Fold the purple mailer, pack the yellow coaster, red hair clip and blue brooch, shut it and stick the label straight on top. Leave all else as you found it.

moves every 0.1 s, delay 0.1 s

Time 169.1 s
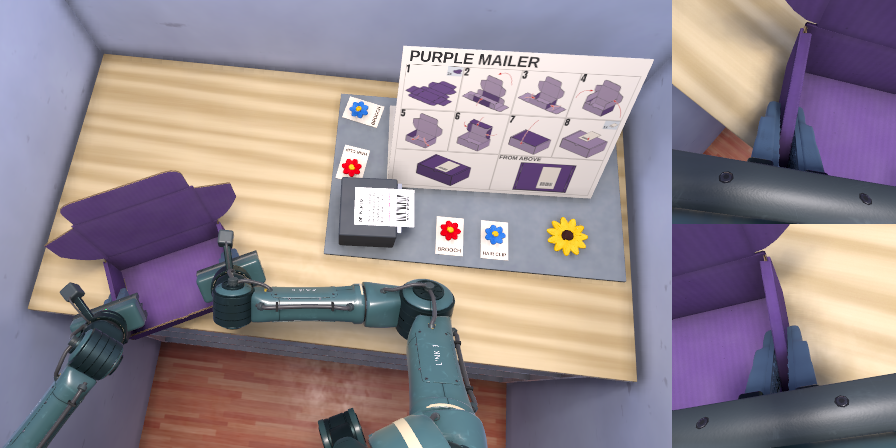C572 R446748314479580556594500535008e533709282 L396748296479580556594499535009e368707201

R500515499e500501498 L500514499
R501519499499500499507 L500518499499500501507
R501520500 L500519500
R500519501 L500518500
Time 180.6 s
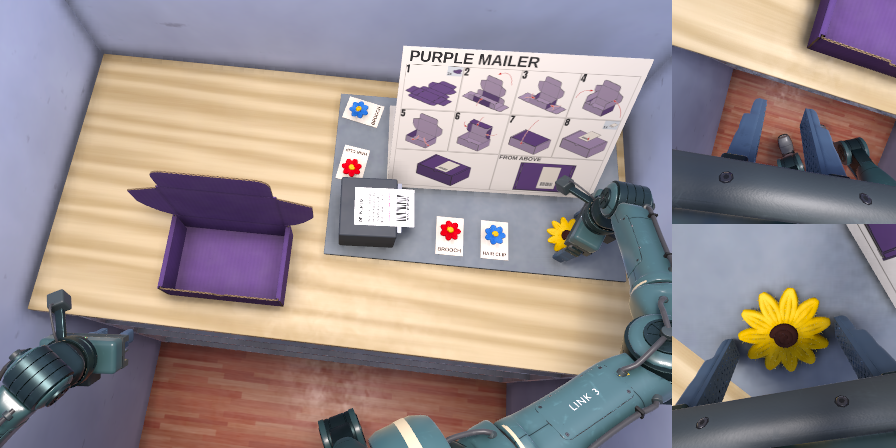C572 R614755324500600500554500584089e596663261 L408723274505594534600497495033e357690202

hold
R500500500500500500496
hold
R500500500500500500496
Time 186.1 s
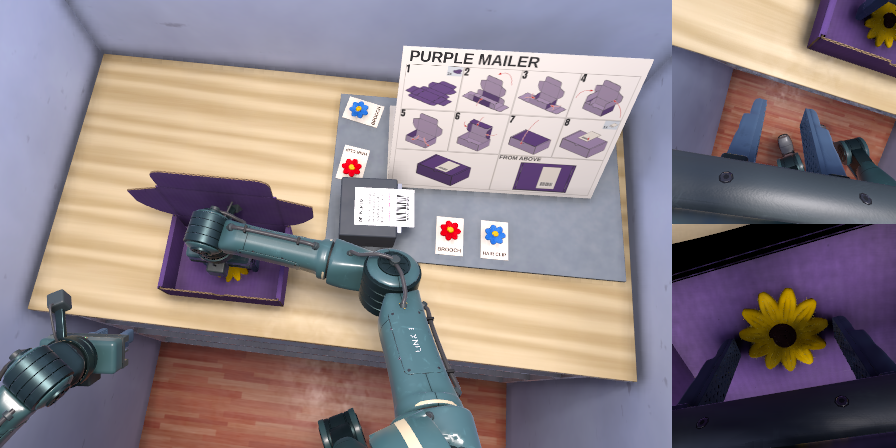C572 R446757312500600500599500487087e518696291 L408723274505594534600497495033e357690202

R500465499
R500447499
R501442498
R512450496500495500496
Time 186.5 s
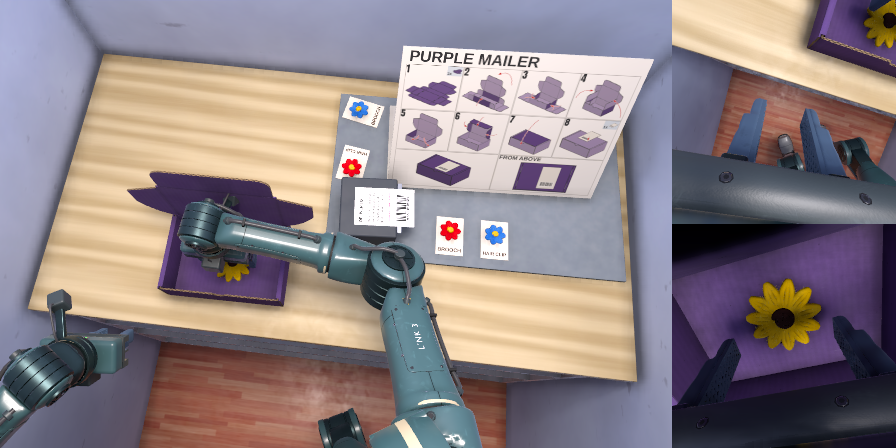C572 R446744311500600500599500487087e519693293 L408723274505594534600497495033e357690202

R531465493500488500500
R550478491500482500496
R562488488500478499500
R568493487500475499496
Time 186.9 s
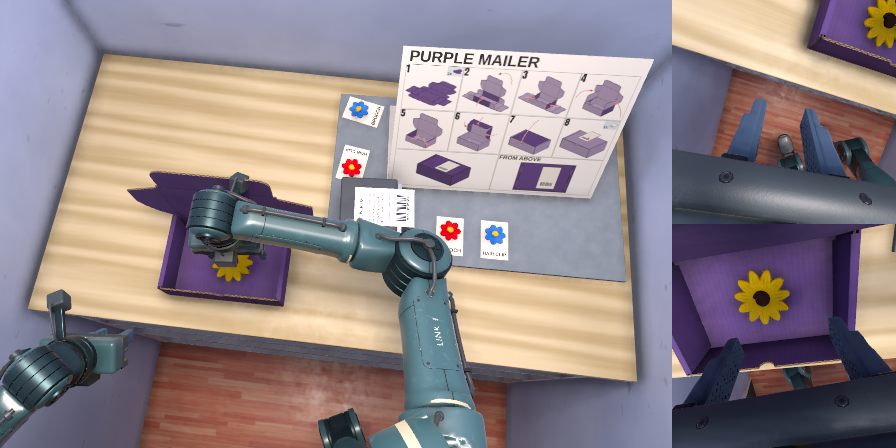C572 R461727309499600501600501505079e537687296 L408723274505594534600497495033e357690202

R570494487500474499500e570487487
R569494489500474499496
R566495493500474499500
R558496507500479499496
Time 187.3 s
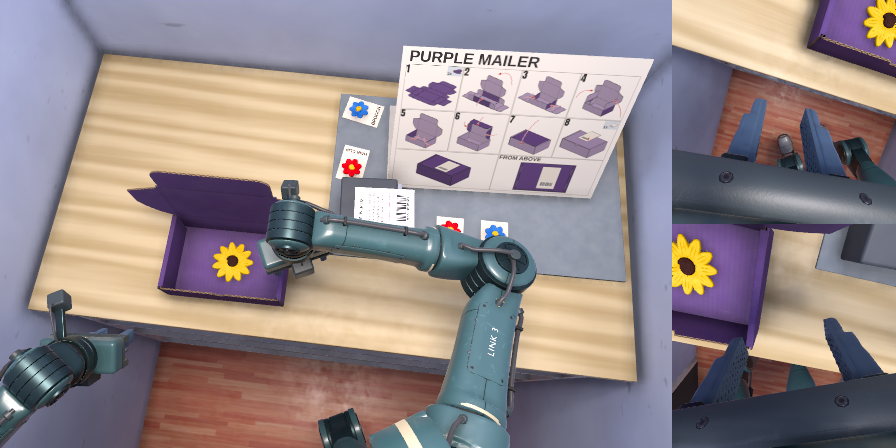C572 R489724304500600501591500541071e565681288 L408723274505594534600497495033e356690202

R547497526500487499500
R533498546499495500496
R522501561
R512504564500500500497
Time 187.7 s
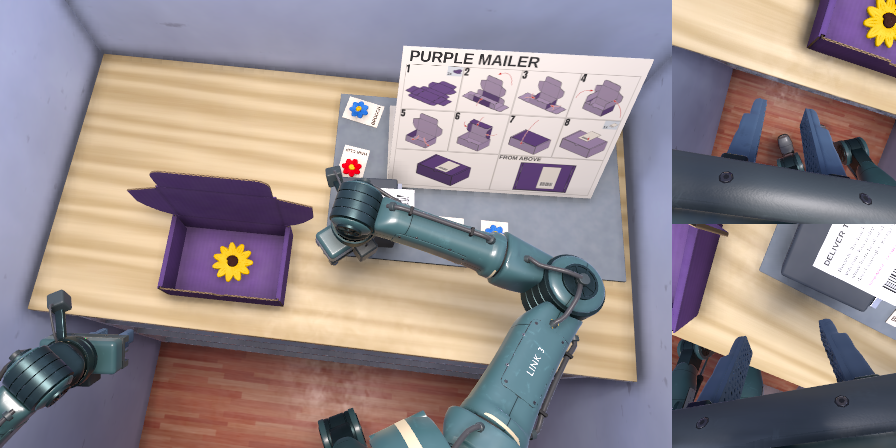C572 R506723314500600500583500555063e574676284 L408723274505594534600497495033e356690202

R505506562
R499509558501500499500
R495510558e462499521
R493511557
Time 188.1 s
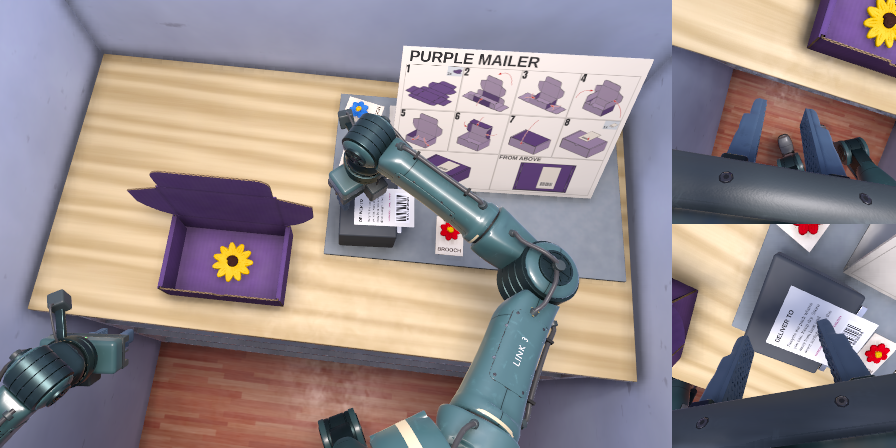C572 R509726339500600499583501556060e565678290 L408723274504594534600497495033e357690202

R492511555
R493510545
R496506525
hold
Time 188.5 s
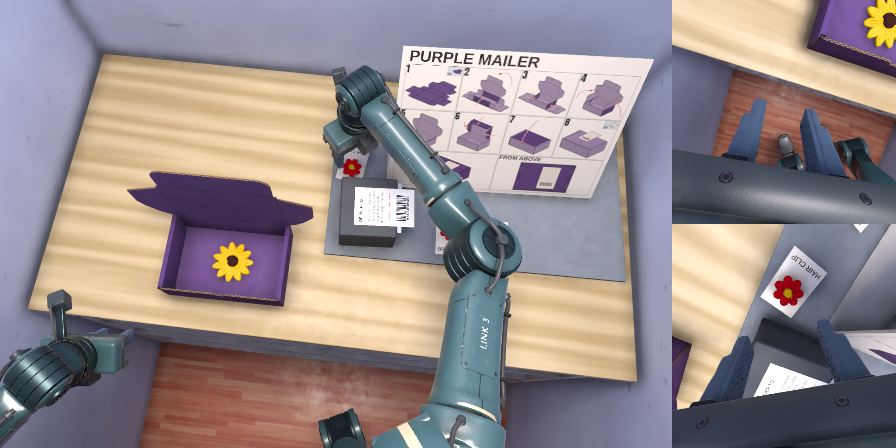C572 R506730361500600499583501556060e546676297 L408723275504594534600497495033e357690202

R500500501
hold
hold
R500517501
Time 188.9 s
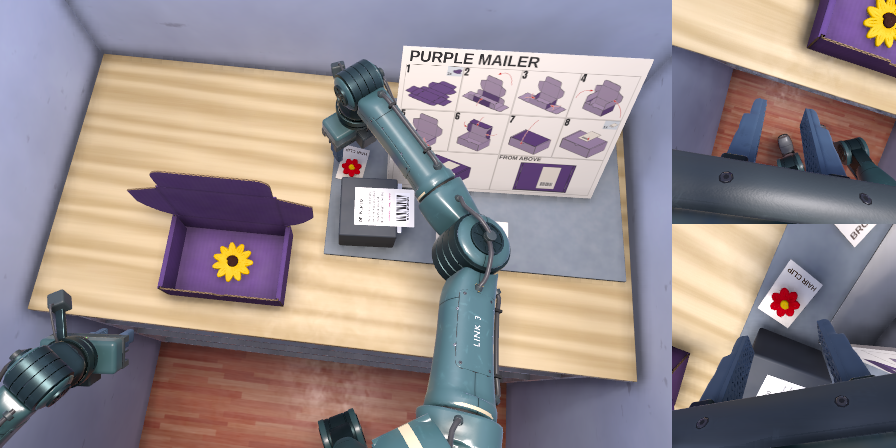C572 R506730363500600500583500556060e544676298 L408723274505594534600497495033e357690202

R501534501
R501544500
R500541501
R501533501
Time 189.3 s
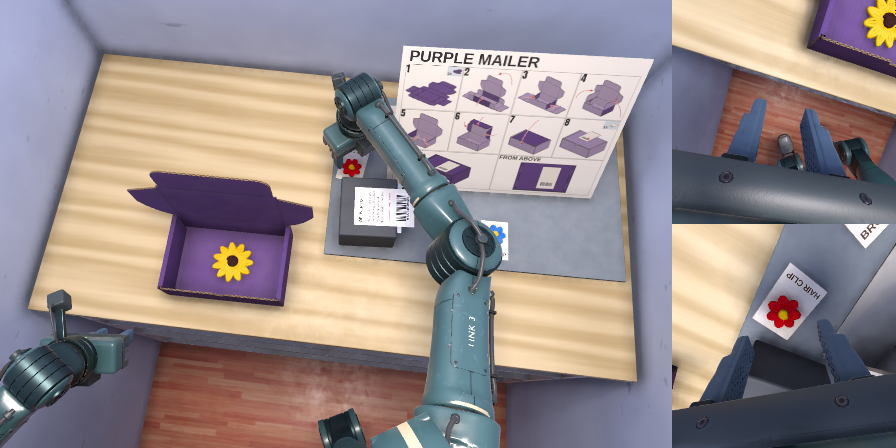C572 R506742363500600500583500556060e542680297 L408723274505594534600497495033e357690202

R501525501
R501518501
R500515500
R499508500
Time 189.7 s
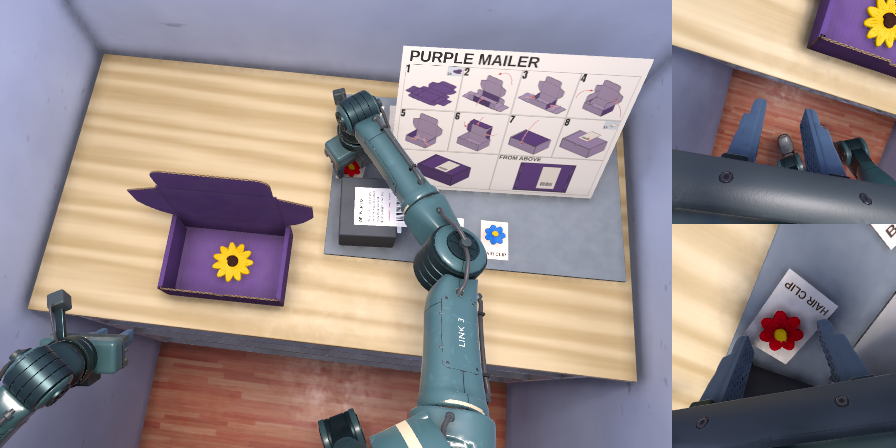C572 R506753363500600500583500556060e538685296 L408723274504594534600497495033e357690202

hold
hold
R500499500
hold
hold
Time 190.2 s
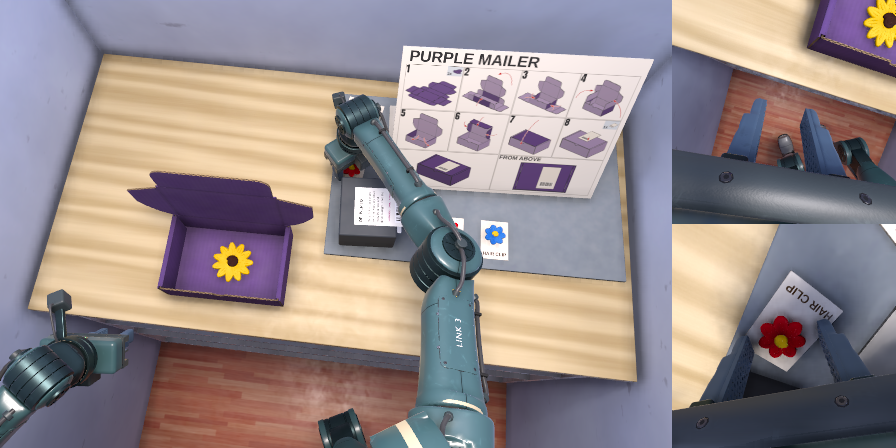C572 R506755363500600500583500556060e538685296 L408723274505594534600497495033e357690202

R500499500500500500496
hold
R500500500500500500496
hold
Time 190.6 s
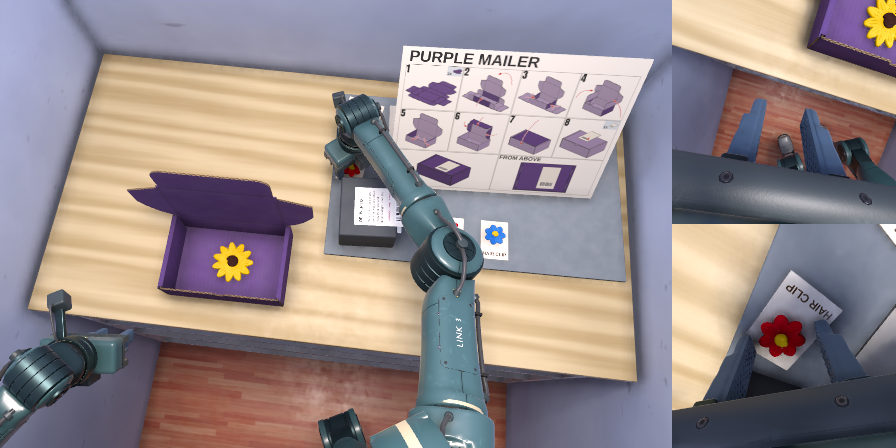C572 R506755363500600500583500556053e538685296 L408723274505594534600497495033e357690202

R500500500500500500496
hold
R500500500500500500496
hold
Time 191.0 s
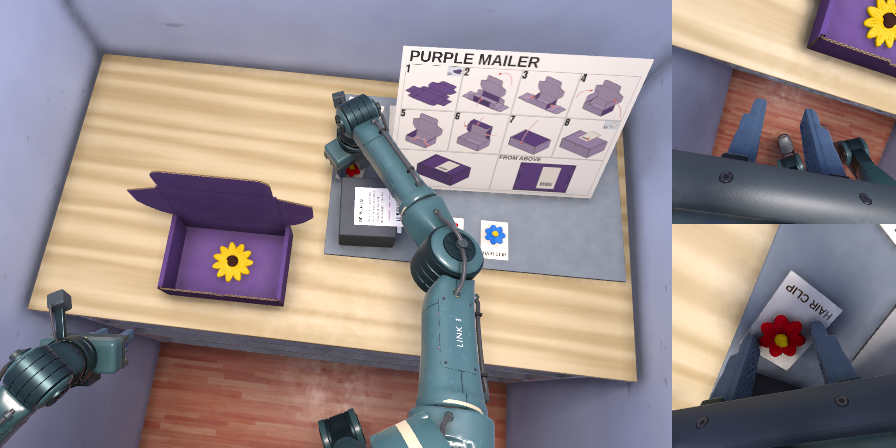C572 R506755363500600500583500556045e538685296 L408723274505594534600497495033e357690202

R500500500500500500496
R500500500
R500498500500500500496
R500491500
R500480500
R500467501
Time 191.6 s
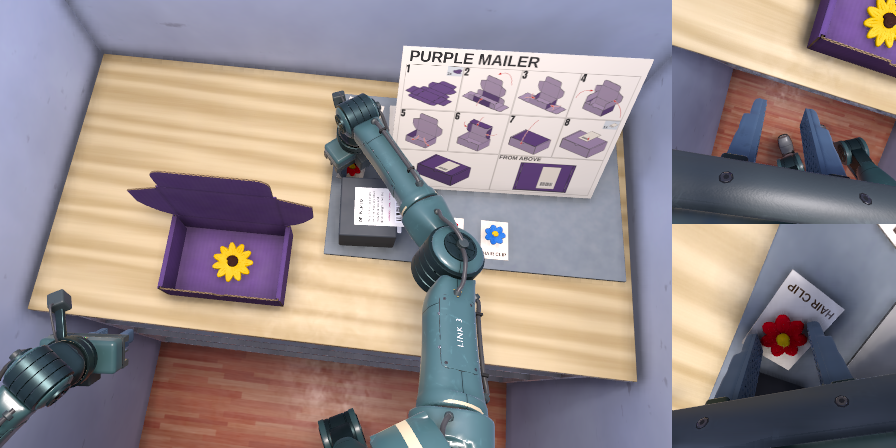C572 R506753363500600500583500556043e539684296 L408723275505594534600497495033e357690202

R501457502e510481505
R501454503e508478505
R501457503
R500472502
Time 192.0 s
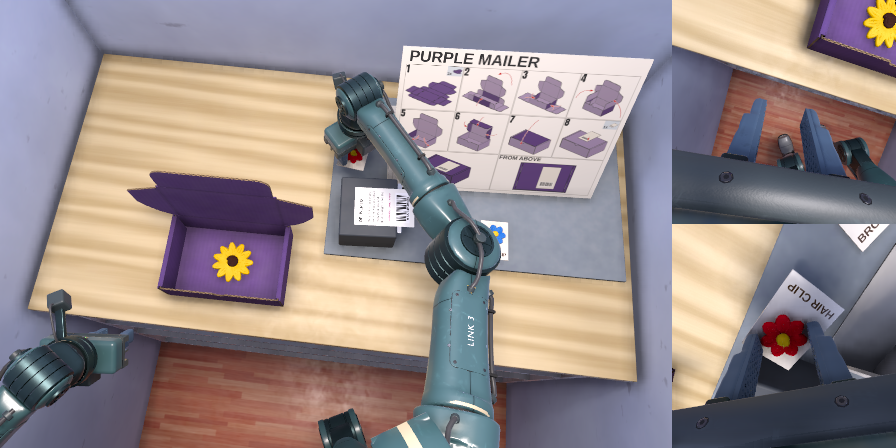C572 R506738364500600500583500556043e543678298 L408723274505594534600497495033e357690202

hold
hold
R500501500
hold
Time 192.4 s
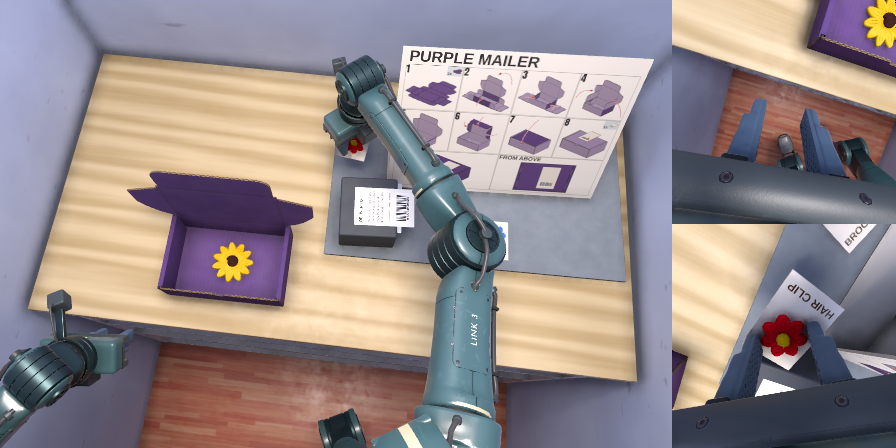C572 R506730364500600500583500556043e543675298 L408723274505594534600497495033e357690202

hold
R502496481
R504492461
R506490447
R505489442
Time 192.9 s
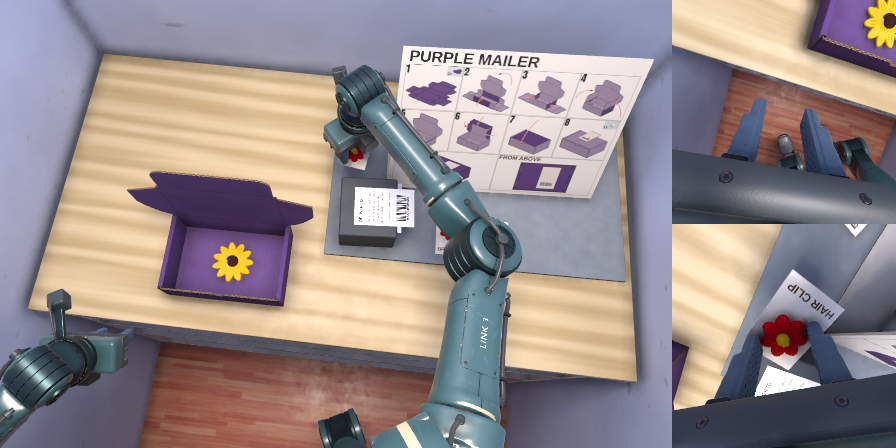C572 R507729357501600501583499556043e551677296 L408723275505594534600497495033e357690202

R503490440
R502490438
R498492438e529494483
R492495438e521494487
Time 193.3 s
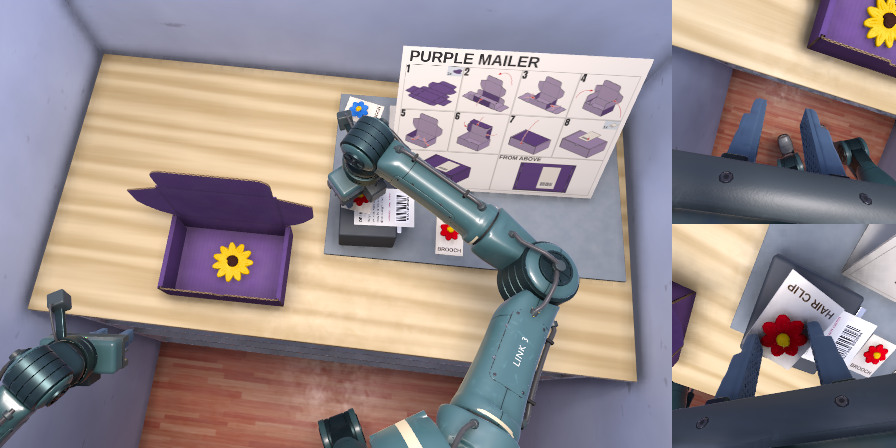C572 R509725333500600501583499556043e569677287 L408723274505594534600497495033e357690201

R485499442
R479501448
R468502460499499500500
R454503476499496500500
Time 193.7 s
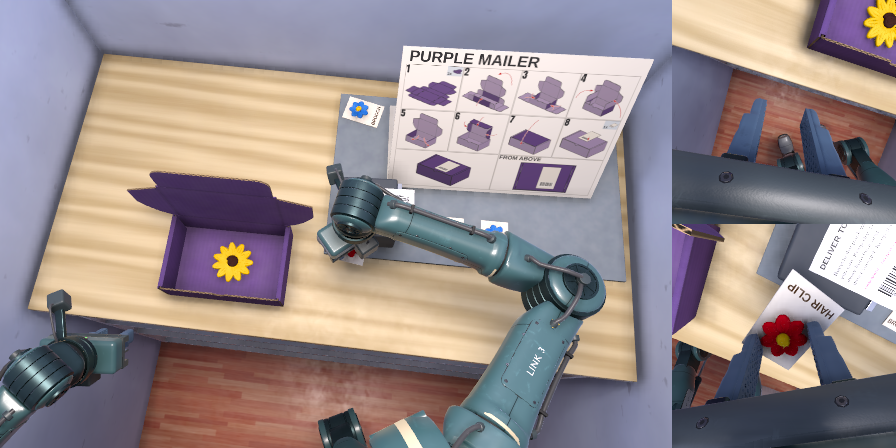C572 R504723310500600501583499555043e574677284 L408723274505594534600497495033e357690202

R442504493499494500500
R434505504499493501500
R433506509500493501500
R434508511500493500500
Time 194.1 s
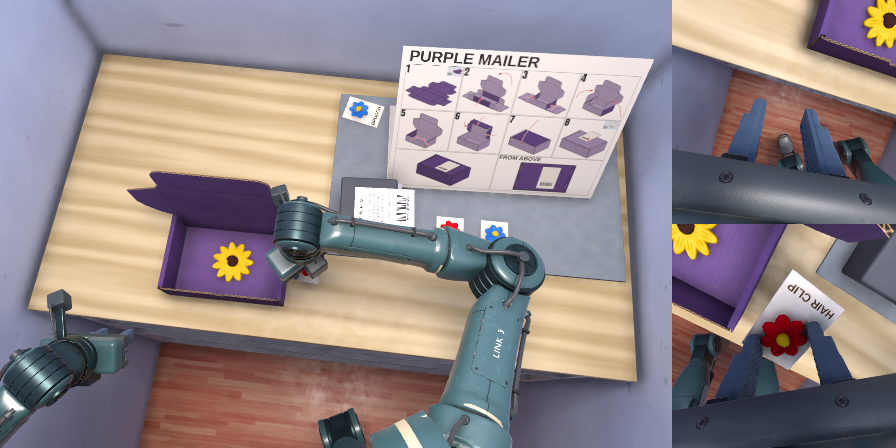C572 R482725304500600500579500561043e555684292 L408723275504594534600497495033e357690202

R446515510500494500500
R466526507
R486537505501499501500e490511496
R500544504
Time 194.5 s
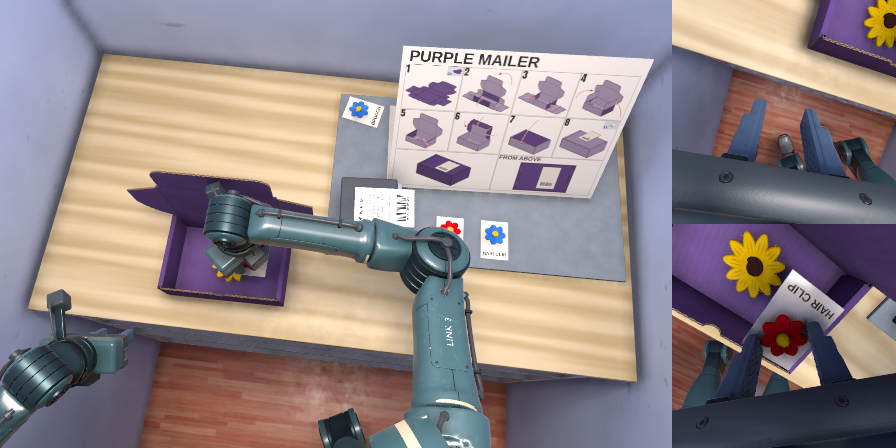C572 R459731308501600499574500567043e533687296 L408723274505594534600497495033e357690202

R506543502
R509538501
R507531501
R504524501
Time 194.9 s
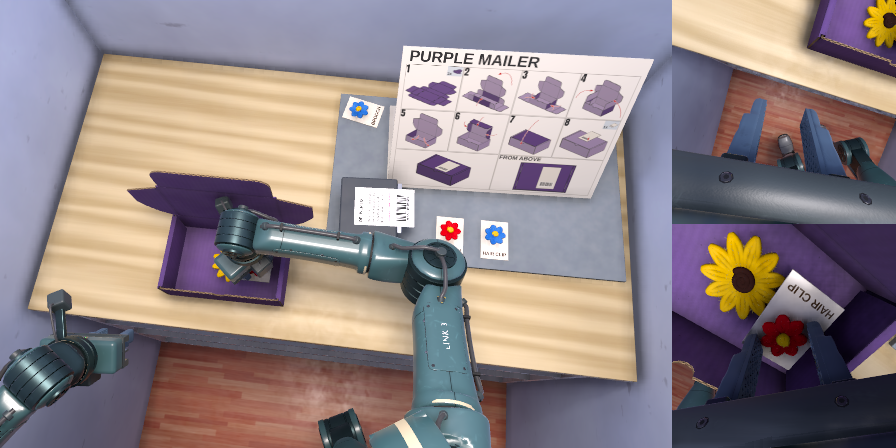C572 R461749308500600500574500568043e535693293 L408723274505594534600497495033e357690202

R502516501500500500512
R501508500
R500503500
hold
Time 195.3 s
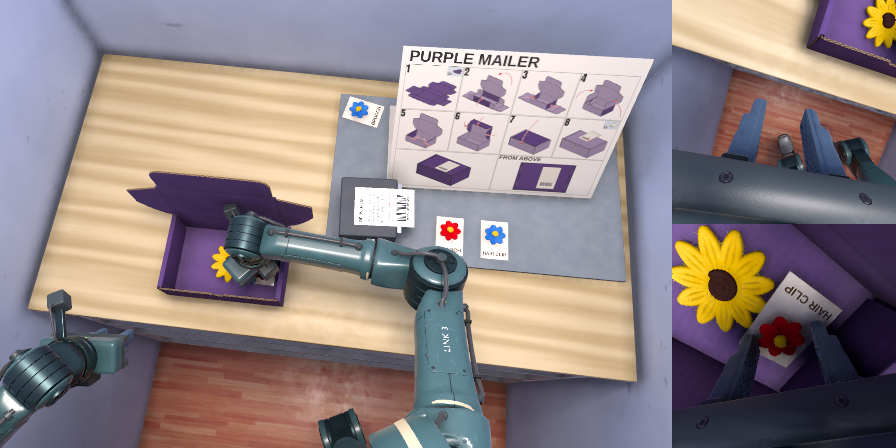C572 R462755309500600500574500568053e535695292 L408723274504594534600497495033e357690202

R499490499
R498467498
R497448499
R498442498e499476512
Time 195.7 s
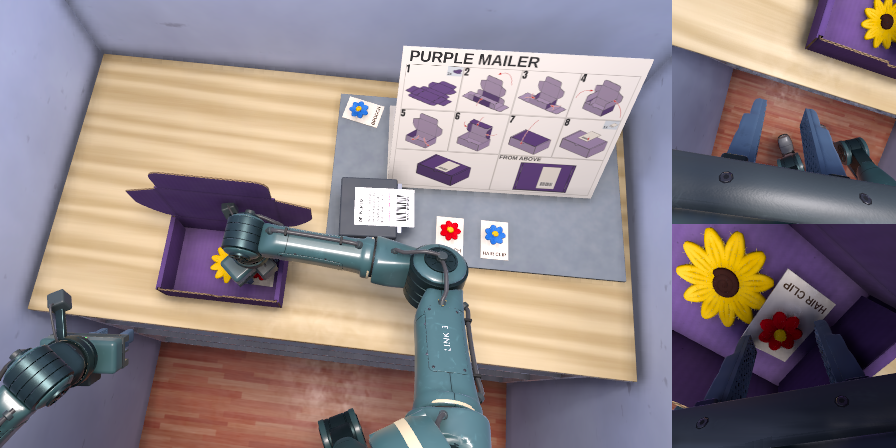C572 R461747308500600500574500568055e535692294 L408723275505594534600497495033e357690201

R509452496502505501505
R528464494505515502500
R548478491508524503500
R561486490510530504500
